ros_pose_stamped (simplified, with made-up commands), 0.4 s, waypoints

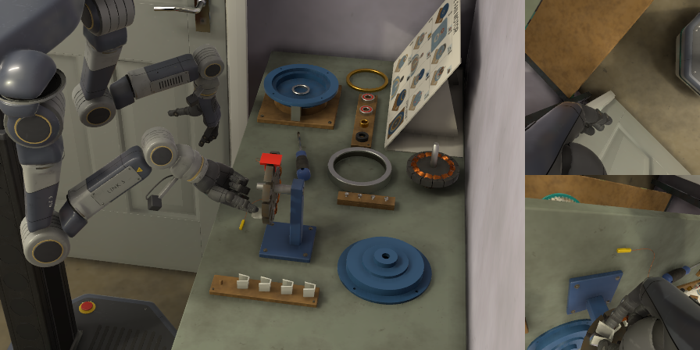R 459 -84 915, 93 -23 -28, -4 69 -72, 5, tips 15 32 124, 16 59 126, 7 45 65, -10 42 58, -22 41 52. L 188 423 742, -71 19 -68, -69 1 73, 96, tips 15 12 123, 21 -106 124, 4 -106 125, -12 -107 122, -28 -104 102. Base. Camera 719 -1451 2082, -14 78 -61, 99 17 0
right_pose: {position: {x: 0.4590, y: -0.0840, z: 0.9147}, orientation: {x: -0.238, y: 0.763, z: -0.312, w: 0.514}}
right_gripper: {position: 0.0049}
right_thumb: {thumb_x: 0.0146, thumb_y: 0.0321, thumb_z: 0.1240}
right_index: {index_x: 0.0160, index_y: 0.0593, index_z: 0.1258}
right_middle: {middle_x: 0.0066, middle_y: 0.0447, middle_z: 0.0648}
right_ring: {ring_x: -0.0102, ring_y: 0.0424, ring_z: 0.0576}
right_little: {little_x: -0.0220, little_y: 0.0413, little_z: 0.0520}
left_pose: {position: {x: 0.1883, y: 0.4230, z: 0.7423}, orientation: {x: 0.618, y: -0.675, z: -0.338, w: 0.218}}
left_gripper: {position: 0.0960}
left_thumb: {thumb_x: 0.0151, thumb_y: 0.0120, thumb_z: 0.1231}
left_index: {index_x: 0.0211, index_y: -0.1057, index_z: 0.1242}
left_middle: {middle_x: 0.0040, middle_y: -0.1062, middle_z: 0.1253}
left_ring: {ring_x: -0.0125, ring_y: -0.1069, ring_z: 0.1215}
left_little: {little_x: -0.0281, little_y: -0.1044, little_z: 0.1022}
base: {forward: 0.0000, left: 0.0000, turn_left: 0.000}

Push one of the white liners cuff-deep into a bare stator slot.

right_pose: {position: {x: 0.4665, y: -0.0849, z: 0.9139}, orientation: {x: -0.238, y: 0.763, z: -0.312, w: 0.513}}
right_gripper: {position: 0.0000}
right_thumb: {thumb_x: 0.0154, thumb_y: 0.0408, thumb_z: 0.1218}
right_index: {index_x: 0.0176, index_y: 0.0502, index_z: 0.1227}
right_middle: {middle_x: 0.0066, middle_y: 0.0452, middle_z: 0.0636}
right_ring: {ring_x: -0.0103, ring_y: 0.0430, ring_z: 0.0564}
right_little: {little_x: -0.0217, little_y: 0.0411, little_z: 0.0519}
left_pose: {position: {x: 0.1877, y: 0.4230, z: 0.7425}, orientation: {x: 0.619, y: -0.675, z: -0.338, w: 0.217}}
